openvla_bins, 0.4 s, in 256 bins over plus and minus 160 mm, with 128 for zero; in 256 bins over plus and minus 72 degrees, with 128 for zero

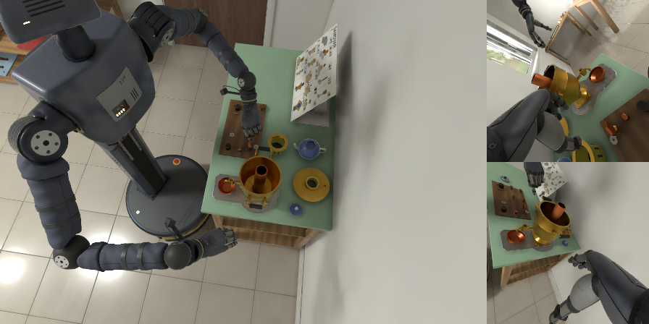R -98 270 1021, -1 41 91, 85 -47 22, 96, tips 15 -12 123, 21 106 124, 4 106 125, -13 107 122, -28 104 102. L 38 -125 1277, 28 50 82, 14 -87 48, 39, tips 15 -9 124, 15 -83 125, 6 -44 75, -10 -40 66, -22 -39 60. Base. Camera 1313, 1 -40 -92

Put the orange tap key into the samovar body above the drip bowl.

128 128 128 128 128 128 255 128 128 128 128 128 128 128 128 128 128 128 128 128 128 128 121 141 185 133 143 121 65 129 120 127 129 138 127 128 128 126 128 128 127 128 128 127 128 128 128
